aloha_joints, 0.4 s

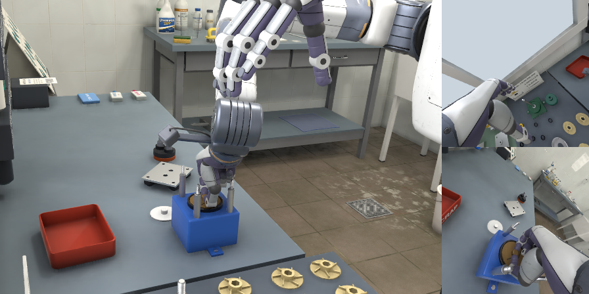R joints 97 22 -121 93 -91 98 -10, 510 -185 73, 0 0 -100, -19 -98 0, 2, tips 18 34 105, 18 58 107, 6 43 71, -10 40 63, -21 39 57. L joints 103 35 -73 101 71 -96 62, 572 116 391, 0 0 -100, -100 0 0, 96, tips 15 12 123, 21 -106 124, 4 -106 125, -13 -107 122, -28 -104 102. Torso joints 741. Base. Camera 819 528 505, -39 -84 -38, -92 39 6
[1.797, 0.607, -1.269, 1.756, 1.243, -1.681, 1.079, 1.00, 0.015, 0.012, 0.123, 0.021, -0.106, 0.124, 0.004, -0.106, 0.125, -0.013, -0.107, 0.122, -0.028, -0.104, 0.102, 1.686, 0.378, -2.107, 1.618, -1.590, 1.713, -0.168, 0.02, 0.018, 0.034, 0.105, 0.018, 0.058, 0.107, 0.006, 0.043, 0.071, -0.010, 0.040, 0.063, -0.021, 0.039, 0.057, 0.741, 0.000, 0.000, 0.000]

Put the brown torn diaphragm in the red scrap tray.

[1.797, 0.606, -1.269, 1.755, 1.243, -1.681, 1.079, 1.00, 0.015, 0.012, 0.123, 0.021, -0.106, 0.124, 0.004, -0.106, 0.125, -0.013, -0.107, 0.122, -0.028, -0.104, 0.102, 1.774, 0.406, -2.066, 1.663, -1.532, 1.781, -0.187, 0.00, 0.018, 0.035, 0.105, 0.019, 0.055, 0.106, 0.007, 0.043, 0.067, -0.010, 0.041, 0.059, -0.021, 0.040, 0.054, 0.741, 0.000, 0.000, 0.000]
